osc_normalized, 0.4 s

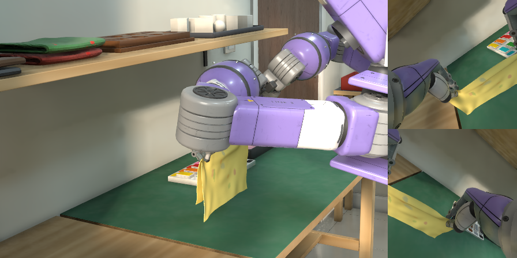R 493 -60 180, 10 0 -99, 99 2 10, 0, tips 15 31 124, 23 44 124, 6 44 124, -10 43 56. L 488 133 181, 10 1 -99, -99 -3 -10, 0, tips 15 -34 123, 23 -45 124, 6 -44 124, -10 -43 56. Base. Camera -194 1210 544, 53 -82 -23, -84 -54 -3

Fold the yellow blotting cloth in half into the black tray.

[0.000, 0.000, 0.000, 0.000, 0.000, 0.000, 1.00, 0.000, 0.000, 0.000, 0.000, 0.000, 0.000, 0.000, 0.000, 0.000, 0.000, 0.000, 0.000, 0.000, 0.000, 0.000, 0.000, 0.000, 0.000, 1.00, 0.000, 0.000, 0.000, 0.000, 0.000, 0.000, 0.000, 0.000, 0.000, 0.000, 0.000, 0.000, 0.000, -0.060, 0.000]
